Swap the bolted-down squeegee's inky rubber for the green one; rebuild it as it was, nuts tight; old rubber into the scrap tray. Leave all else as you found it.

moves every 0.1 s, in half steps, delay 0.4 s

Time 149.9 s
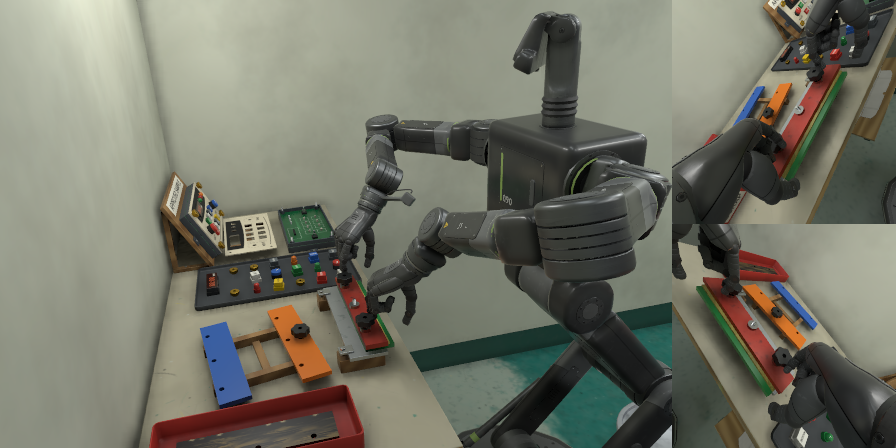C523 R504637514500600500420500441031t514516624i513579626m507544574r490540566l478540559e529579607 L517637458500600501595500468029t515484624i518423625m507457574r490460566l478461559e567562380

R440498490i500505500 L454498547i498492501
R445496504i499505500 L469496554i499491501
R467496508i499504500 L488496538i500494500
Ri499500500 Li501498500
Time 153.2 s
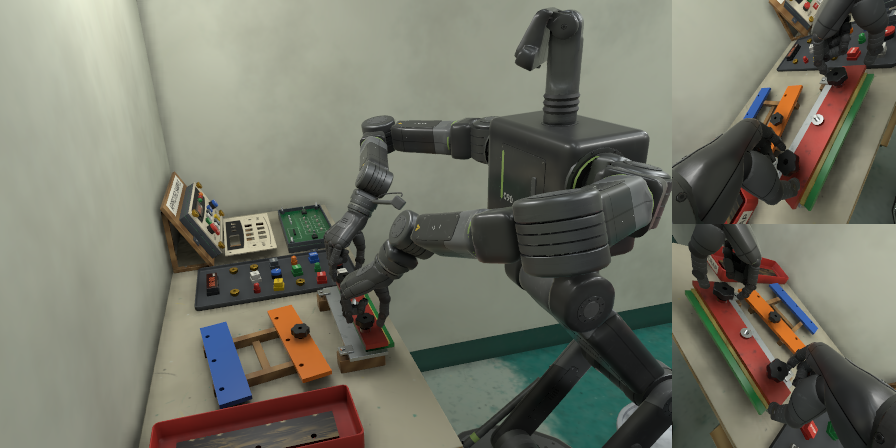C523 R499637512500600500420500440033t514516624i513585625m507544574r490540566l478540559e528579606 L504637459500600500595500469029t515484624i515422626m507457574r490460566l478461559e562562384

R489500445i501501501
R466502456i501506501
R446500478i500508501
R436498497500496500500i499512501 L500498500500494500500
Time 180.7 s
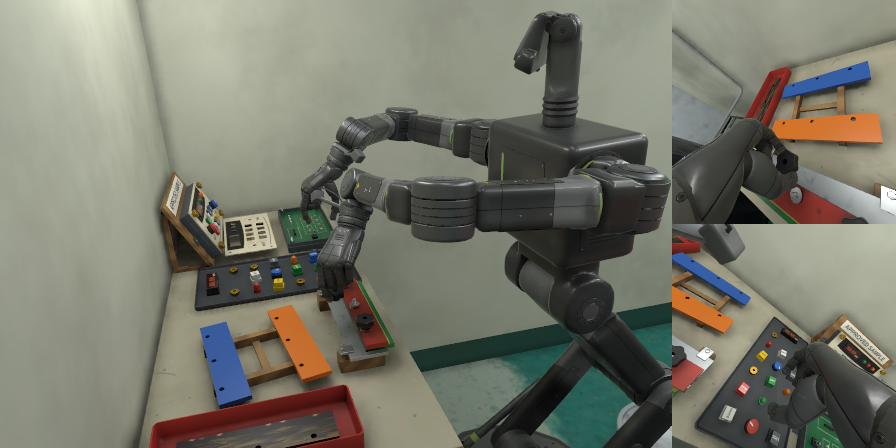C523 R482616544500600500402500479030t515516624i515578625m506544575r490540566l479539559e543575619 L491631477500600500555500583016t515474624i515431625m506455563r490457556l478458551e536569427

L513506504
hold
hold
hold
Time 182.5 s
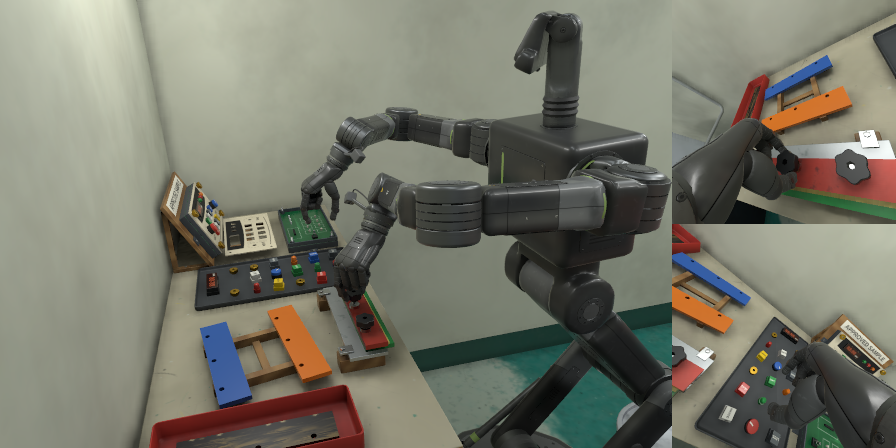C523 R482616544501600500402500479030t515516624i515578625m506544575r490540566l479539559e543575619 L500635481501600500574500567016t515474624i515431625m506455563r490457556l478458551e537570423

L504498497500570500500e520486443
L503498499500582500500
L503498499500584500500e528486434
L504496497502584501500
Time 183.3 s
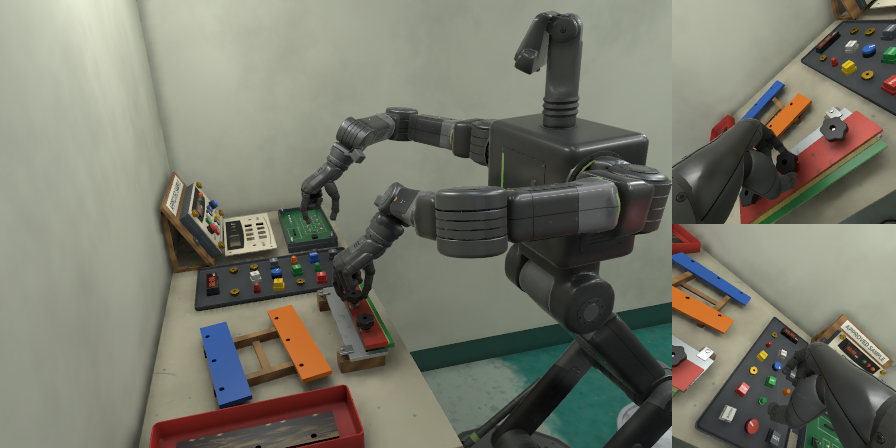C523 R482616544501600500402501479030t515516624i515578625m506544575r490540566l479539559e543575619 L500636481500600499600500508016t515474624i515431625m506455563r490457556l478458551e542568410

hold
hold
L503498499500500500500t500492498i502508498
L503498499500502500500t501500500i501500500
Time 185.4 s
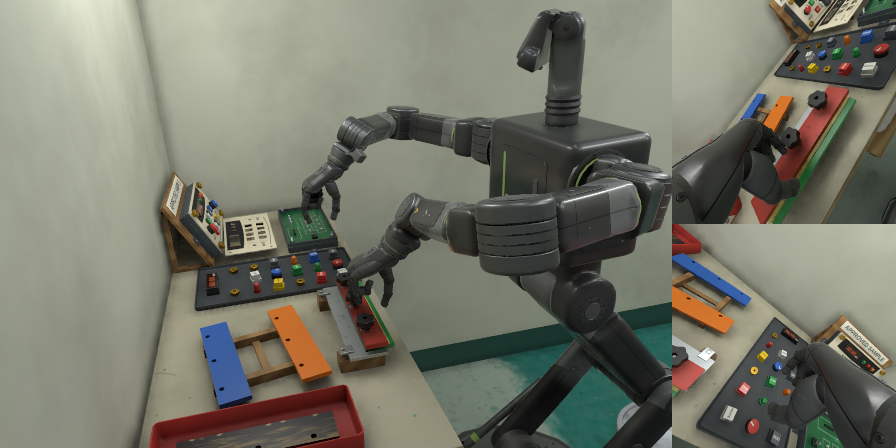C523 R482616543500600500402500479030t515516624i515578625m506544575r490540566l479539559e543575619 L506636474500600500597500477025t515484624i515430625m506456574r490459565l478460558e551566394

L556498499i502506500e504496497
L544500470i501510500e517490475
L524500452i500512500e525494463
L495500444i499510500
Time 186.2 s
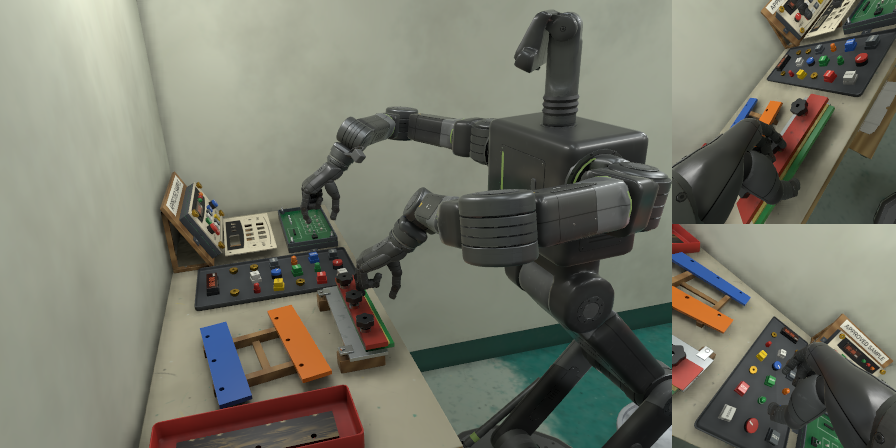C523 R482616544500600500402500479030t515516624i515578625m506544575r490540566l479539559e543575619 L513636481500600500597500476029t515484624i518423625m506457574r490460566l479461560e549567398

L477500547i499488501
L507498553i500490500e473500540
L533498546i501497500e480494535
L552498521
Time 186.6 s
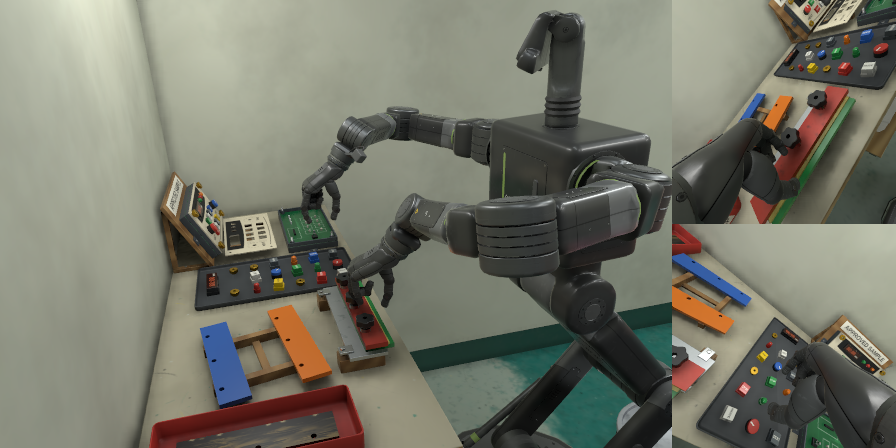C523 R482616543500600500402500479030t515516624i515578625m506544575r490540566l479539559e543575619 L506636474500600500597500477024t515484624i515432624m506457574r490460566l479461560e551567394

L557498497i502506501
L546502471i502510500
L524500452i500513500
L494500445i499510499
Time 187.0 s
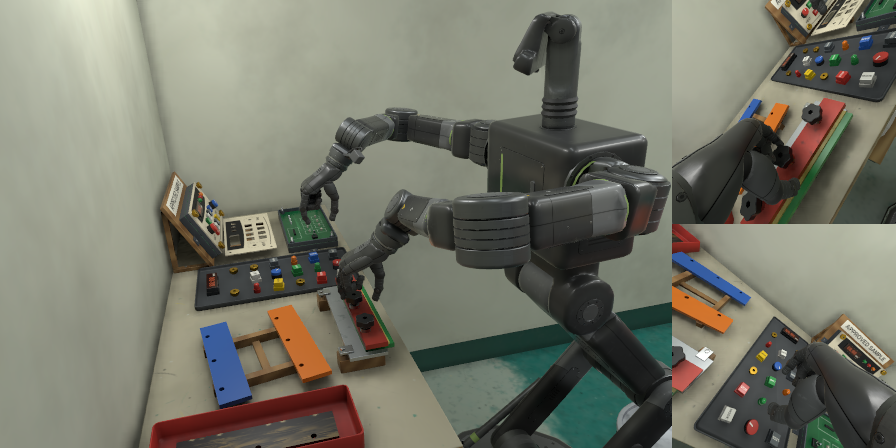C523 R481616544501600500402501479030t515516624i515578625m506544575r490540566l479539559e543576619 L504637482500600500597500477033t515484624i513414625m506457574r490460566l479461560e546567401

L469500451i498503500
L451502473i498498500
L445502497i498494501e489494517
L458502526i498491501
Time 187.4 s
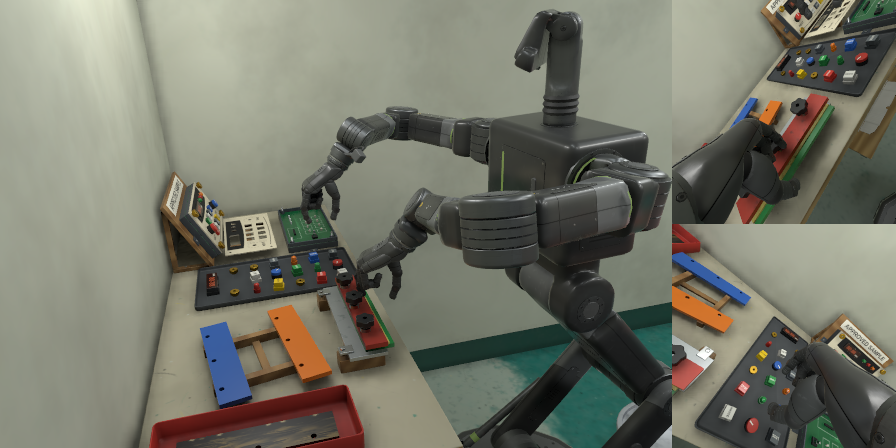C523 R482616544500600500402500479030t515516624i515578625m506544575r490540566l479539559e543575619 L513636479500600500597500476028t515484624i517425625m506457574r490460566l479461560e550567395

L478500545i499489501
L507500553i500491500
L533498546i501497500
L551498523i502501500
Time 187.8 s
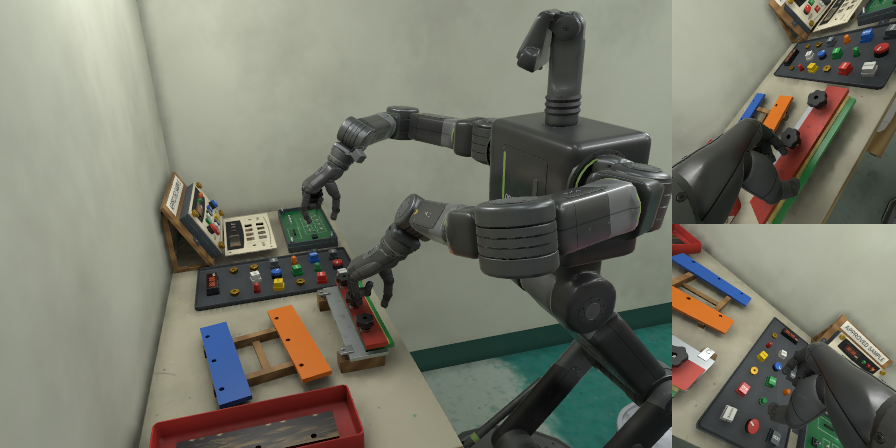C523 R482616543500600500402500479030t515516624i515578625m506544575r490540566l479539559e543575619 L506636474500600500597500477024t515484624i515431624m506457574r490460566l479461560e551567395

L556498499i502506500
L546500471i502510500e516496477
L526500453i500512500
L495500444i499509500
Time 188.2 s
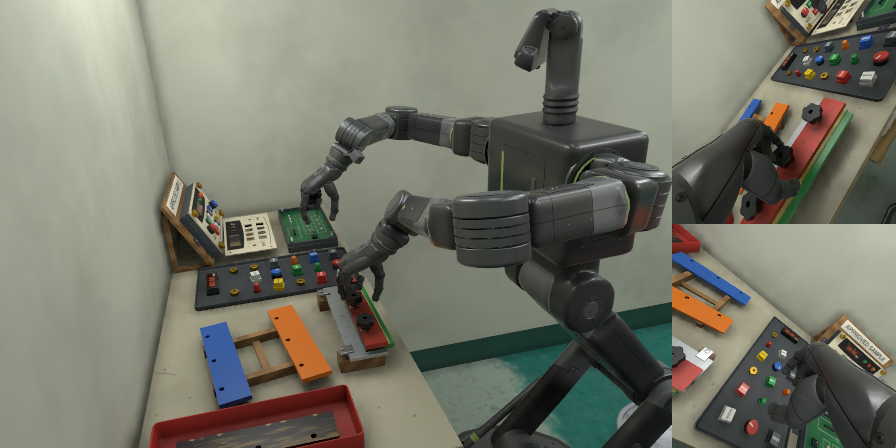C523 R481616544501600500402501479030t515516624i515578625m506544575r490540566l479539559e543574619 L504637482500600500597500477033t515484624i513414625m506457574r490460566l479461560e546567401

L469500451i498503500
L451500473i498499500
L445502499i498494500
L447500530i498491501
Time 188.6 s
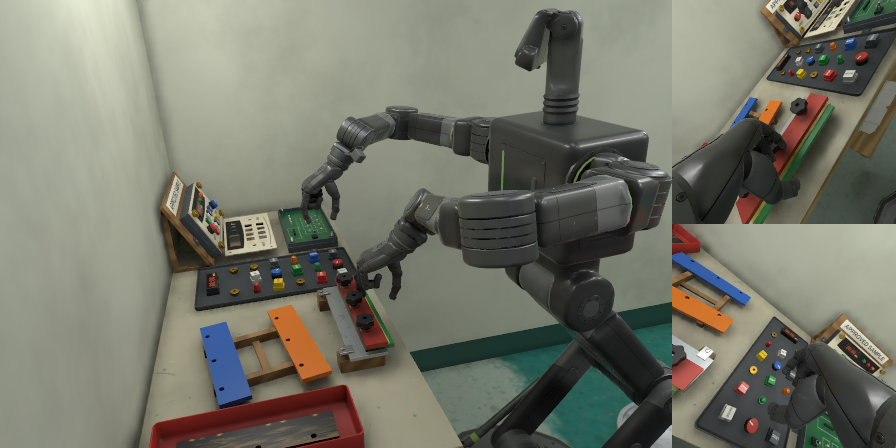C523 R482616544500600500402500479030t515516624i515578625m506544575r490540566l479539559e543574619 L513637481500600500597500476029t515484624i517423625m506457574r490460566l479461560e549567398

L456500547i499488501e467500548
L474498543i500491501e474498539
Re500502500 Le488496521
Li501501500
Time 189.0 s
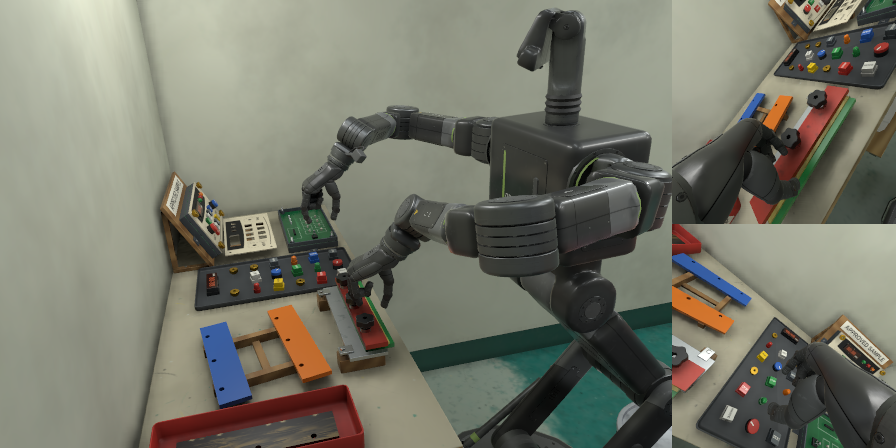C523 R482616543500600500402500479030t515516624i515578625m506544575r490540566l479539559e543574619 L506637474500600500597500477024t515484624i515432624m506457574r490460566l479461560e551567395

L504494496i501503500
hold
Li500502500
L500498500500492500500t500498500i500502500
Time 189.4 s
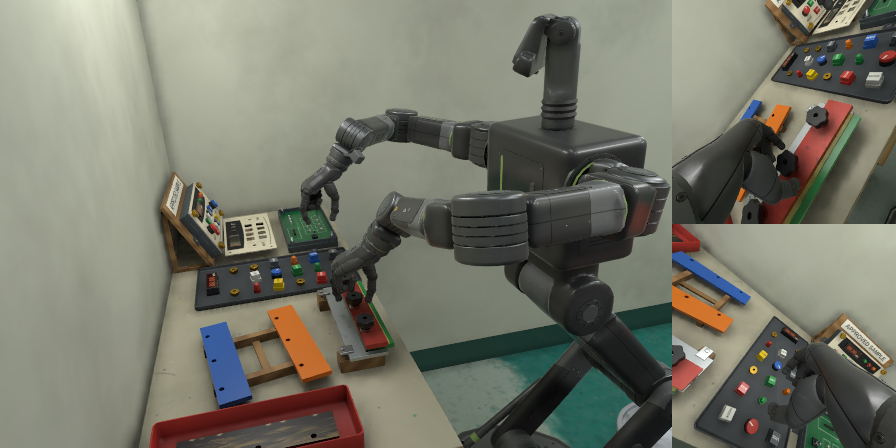C523 R482617544501600500402501479030t515516624i515578625m506544575r490540566l479539559e543576619 L499637481501600500597499477030t515484624i514419626m506457574r490460566l479461560e546567402

L500498500500458500500t500495500i500505499m500500499l500500499
L503500499500422500500t500499500i500502500m499500500l500499500
L504500500500398500500m499500500e461506583
L503500499499392502500i500499500m500500501
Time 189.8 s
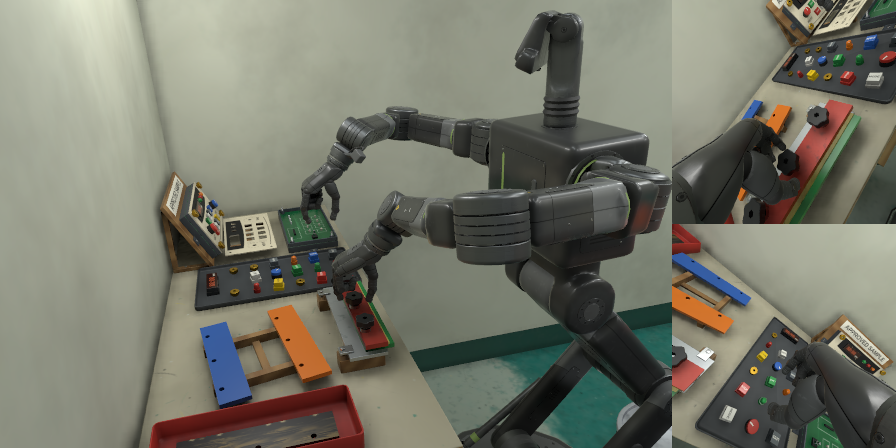C523 R482616543500600500402500479030t515516624i515578625m506544575r490540566l479539559e543575619 L500637481500600500597500477029t515484624i515422626m506457574r490460566l479461560e546567401

L501498498497390501500
L503498499498396499500l500501500
L503498499498430499500e483514561
hold
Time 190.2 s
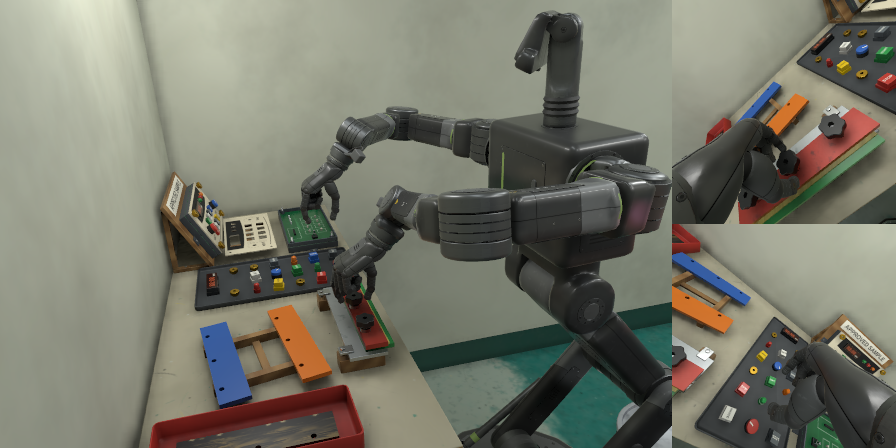C523 R482616544501600500402500479030t515516624i515578625m506544575r490540566l479539559e543575619 L500637481501600501598499519026t515482624i515425626m506457574r490460566l479461560e542568410

hold
L504498497500500500500
hold
Lt500495500i500504500
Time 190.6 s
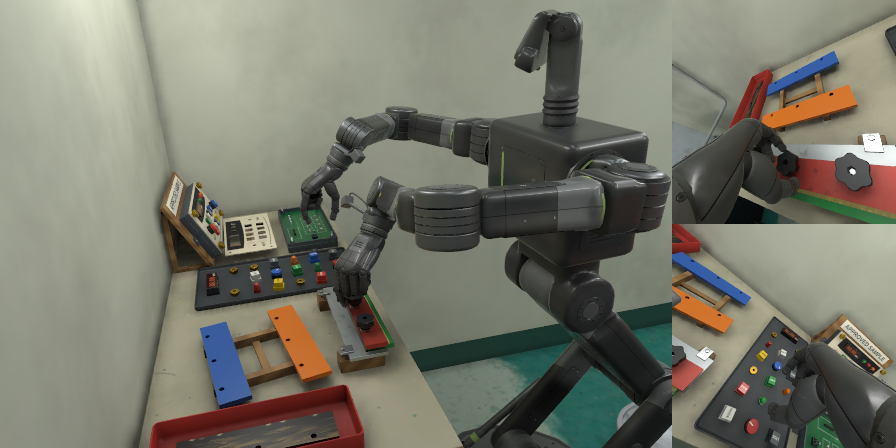C523 R482616544501600500402501479030t515516624i515578625m506544575r490540566l479539559e543575619 L500637481500600500567500574027t515482624i515424625m506457575r490460566l479461560e536572425

hold
Li500504500
L504498497500502500500t500496500i500504500
Lt500496500i500504500
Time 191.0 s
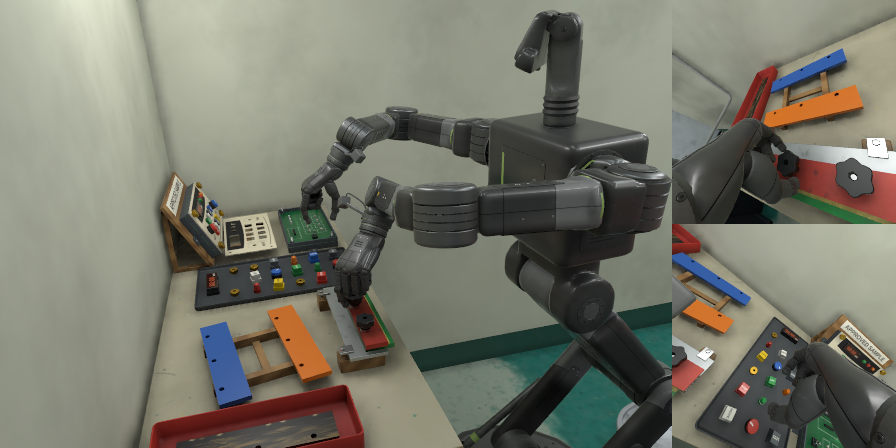C523 R482616544500600500402500479030t515516624i515578625m506544575r490540566l479539559e543575619 L500637481500600500565500576027t515482624i515424625m506457575r490460566l479461560e536571426

L504498497500504500500t500496500i500504500
L501498498500504500500t500494499i500507499m500500499
L501498498500506500500t502477493i503523493m500500497r500499498l500499498
L501498498500512500500t504463484i506536483r500500497l501500497
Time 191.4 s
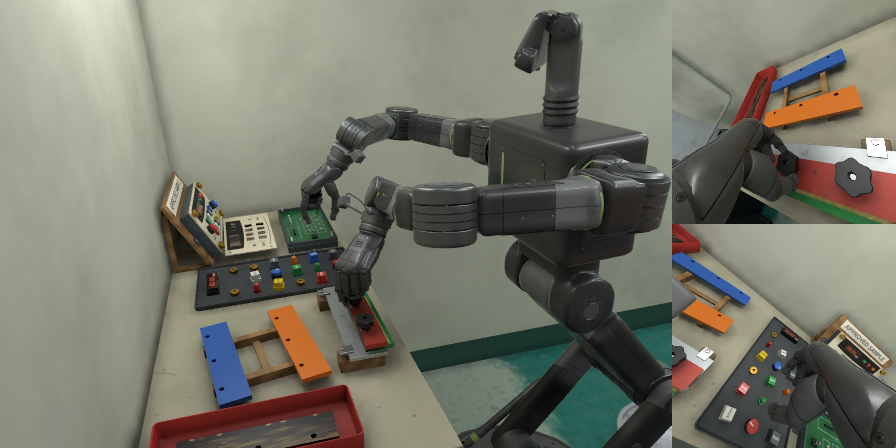C523 R482616544501600500402500479030t515516624i515578625m506544575r490540566l479539559e543575619 L500637481500600500565500576019t515477624i515429625m506457575r490460566l479461560e536571426

L503498499502522501500t505459481i507540480m500500497r500500497l501499497
L501498498502540501500t504458480i507541479m500500497r500500497l501499497
L501498498502566501500m500500497r500500497
L501498498500584500500m500500497r500500497l500500498e522484433
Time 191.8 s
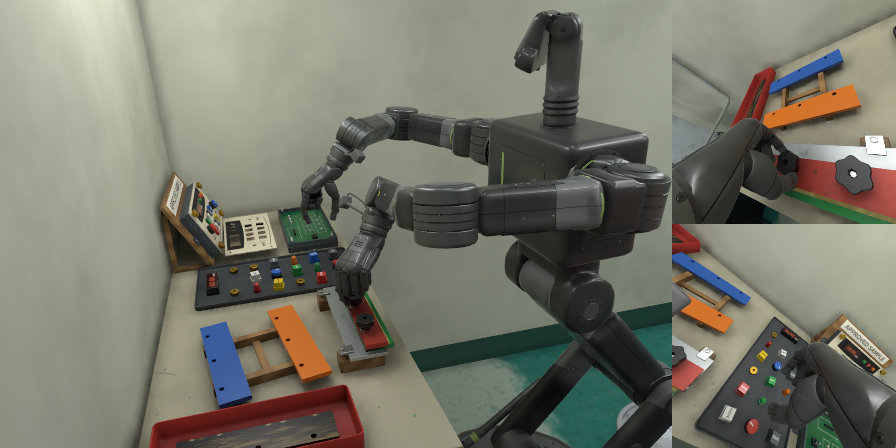C523 R482616544501600500402500479030t515516624i515578625m506544575r490540566l479539559e543575619 L500637481500600500568500574015t515475624i515432625m506457573r490460565l478461559e536571425

L501498498500592500500t505459480m500500497r500500497l500500498
L501496498502576501500e527488437
L501496498502544501500m500500497r500499497l500499498
hold
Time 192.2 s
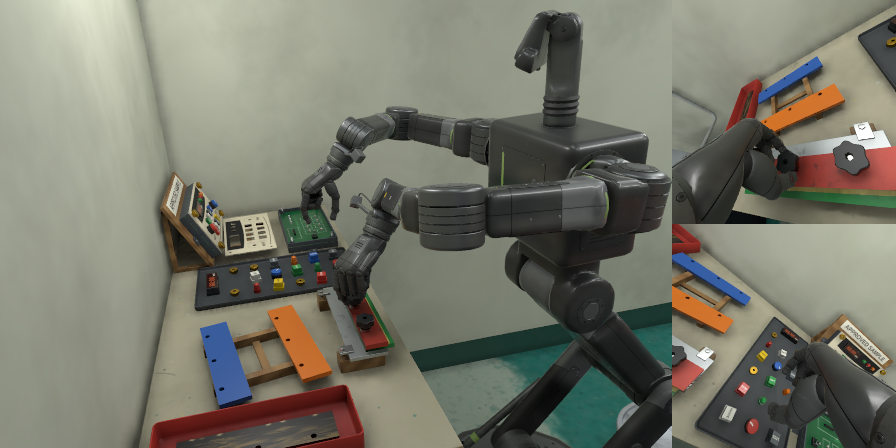C523 R482616544501600500402500479030t515516624i515578625m506544575r490540566l479539559e543575619 L500637481500600500584500554014t515473624i516432625m506457569r490460561l479460555e538570419

hold
Lm500499498r499499499l500499499
L503498499500506500500
L503498499500540500500
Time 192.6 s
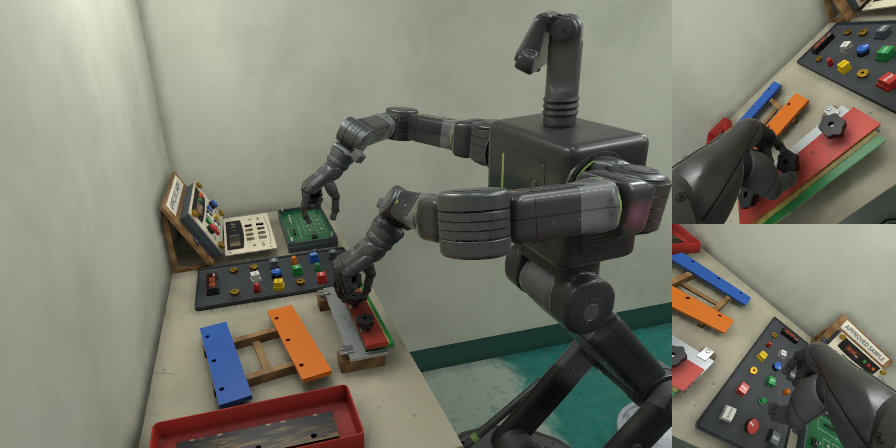C523 R482616544501600500402500479030t515516624i515578625m506544575r490540566l479539559e543575619 L500637481500600500600500508014t516473624i516432625m506457566r490460558l479460553e543568408

L503498499502578501500m500499499r500498499e529496445
Re500502500 L501498498502600501500
L503498499502602501500e529472459
L503496499500590500500
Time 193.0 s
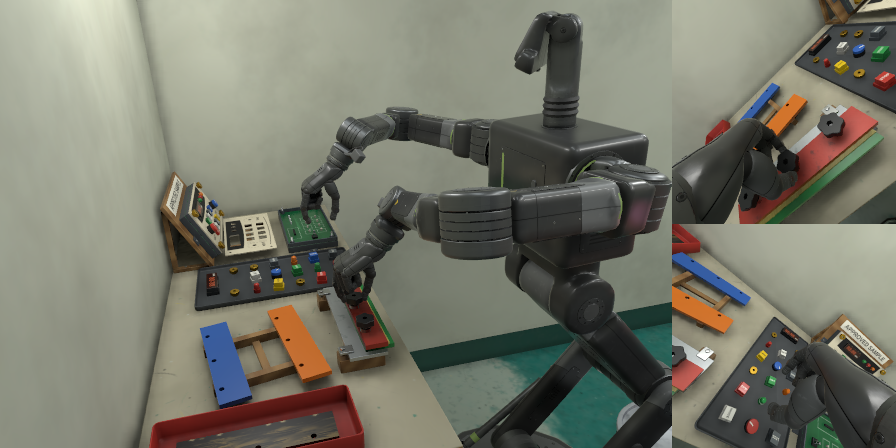C523 R482616544501600500402500479030t515516624i515578625m506544575r490540566l479539559e543575619 L500637481500600500600500507014t516473624i516432625m506456563r490458557l478458552e543568408

L502496501502576501500
L502496501502568501500
L502496501504552502500
L504496502502530501500
